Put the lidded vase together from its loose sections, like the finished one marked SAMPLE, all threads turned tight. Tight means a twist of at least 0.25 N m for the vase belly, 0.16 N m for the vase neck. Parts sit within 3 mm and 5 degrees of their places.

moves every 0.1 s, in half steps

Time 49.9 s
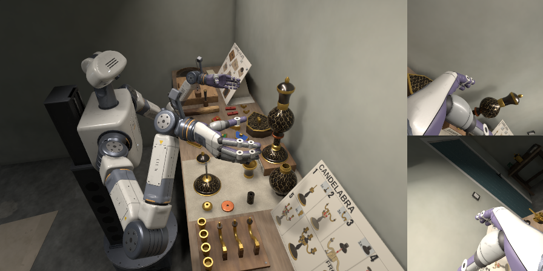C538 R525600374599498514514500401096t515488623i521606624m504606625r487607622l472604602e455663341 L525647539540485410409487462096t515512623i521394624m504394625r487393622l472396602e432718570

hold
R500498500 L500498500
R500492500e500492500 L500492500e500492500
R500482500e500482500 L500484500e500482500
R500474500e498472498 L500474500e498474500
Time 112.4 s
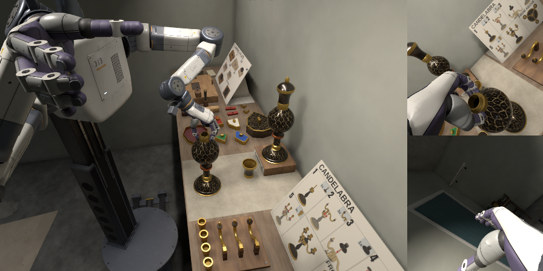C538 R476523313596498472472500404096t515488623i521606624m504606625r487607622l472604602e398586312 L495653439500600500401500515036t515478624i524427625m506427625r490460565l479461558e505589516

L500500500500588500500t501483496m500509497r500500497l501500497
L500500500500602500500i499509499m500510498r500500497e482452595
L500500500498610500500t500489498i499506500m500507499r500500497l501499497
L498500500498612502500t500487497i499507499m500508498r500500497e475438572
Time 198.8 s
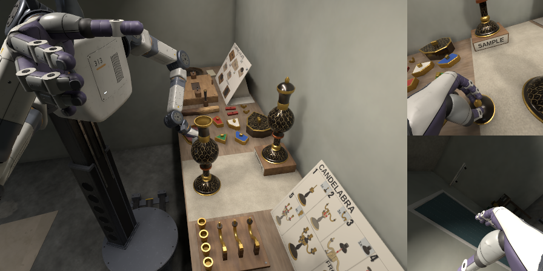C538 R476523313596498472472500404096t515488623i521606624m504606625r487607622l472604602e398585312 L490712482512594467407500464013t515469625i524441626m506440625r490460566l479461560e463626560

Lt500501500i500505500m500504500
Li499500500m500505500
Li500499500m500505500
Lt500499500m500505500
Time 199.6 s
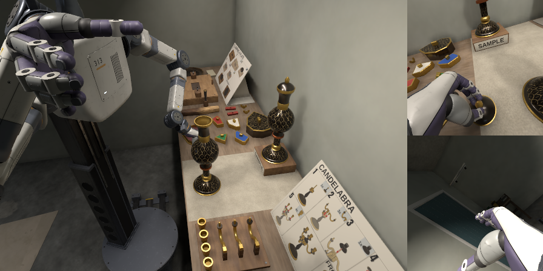C538 R476523313596498472472500404096t515488623i521606624m504606625r487607622l472604602e398585312 L490712482513594467407500464011t515470625i524443625m506445625r490460566l479461559e463626560

L500492498t501484495i498506498l501500497e507494503
L500470500i499507497m499506497r500500497l501500497e510484508
L507438495498504500500i499508497r500500497e512470518
L516408487500510500500l500500498e515456524
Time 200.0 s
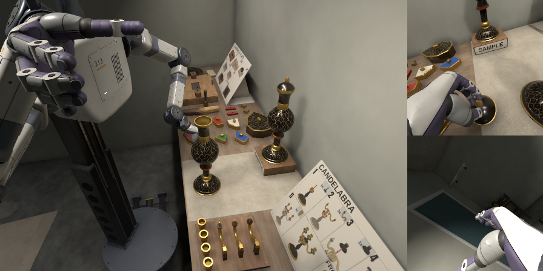C538 R476523313596498472472500404096t515488623i521606624m504606625r487607622l472604602e398586312 L491704481512594467406500466008t515468624i524443625m505447624r490460561l479461555e464624562

L526388479500516500500i498509497m500505498r500500497l500500498e519446525
L531378472500520500500e523442522
L535376469500522500500r500499497l500499498e524440518
L538376466500524500500e525442513
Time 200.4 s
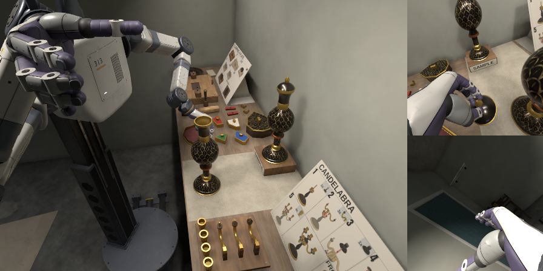C538 R476523313596498472472500404096t515488623i521606624m504606625r487607622l472604602e398585312 L497680476507594466402500479008t515468624i524443625m506447625r490459558l479460553e468613566

L540376466500524500500e527440511
L540378464498526500500m500504498r499499498l500499499e525442505
L540378464498528500500e523442504
L540378464500528500500e524448499
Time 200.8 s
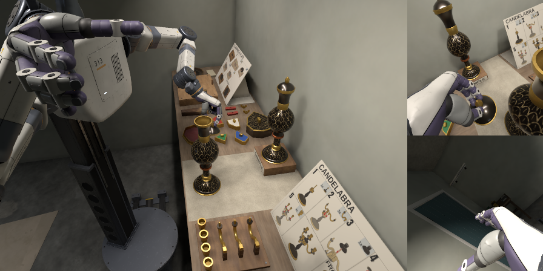C538 R476523313596498472472500404096t515488623i521606624m504606625r487607622l472604602e398585312 L504659470502594465400499494008t515468624i524443625m506447625r490458556l478459552e473601568

L537378460500526500500t501486496r500498499l500499499e529452492
L534378457500526500500e535450483
L527378450500526500500
L514382444500524500500
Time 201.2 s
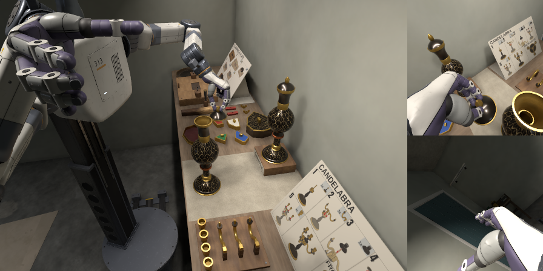C538 R476523313596498471471500404096t515488623i521606624m504606625r487607622l472604602e398585312 L511632460495594466401500515008t515468624i524443625m506447625r490457556l478458551e480592565

L492396438498522500500
L471424436498518500500
L454454442500514500500i497510496m500504499
L448482453500510500500e534496457
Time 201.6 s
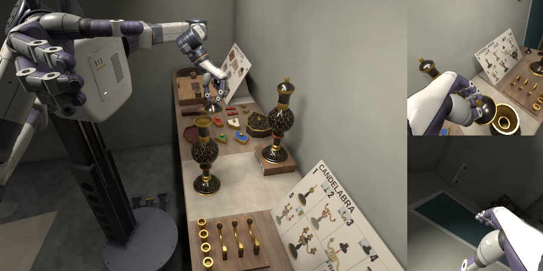C538 R476523313596498471471500404096t515488623i521606624m504606625r487607622l472604602e398585312 L504618448491594466403500526008t515468624i524443625m506447625r490457556l478458551e489587555

L455502466500508500500e524500465
L468510480e514504477
L480506490
L491502498498502500500
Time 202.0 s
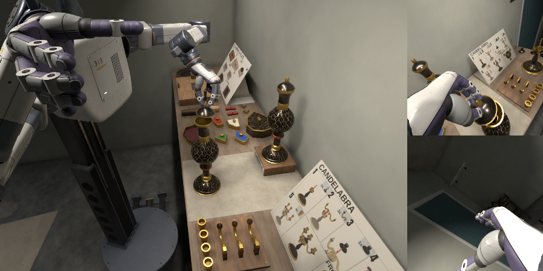C538 R476523313596498472472500404096t515488623i521606624m504606625r487607622l472604602e398585312 L498620444490594466404500529008t515468624i523443625m506447625r490457556l478458551e493588549

hold
hold
hold
L491506487507500495500
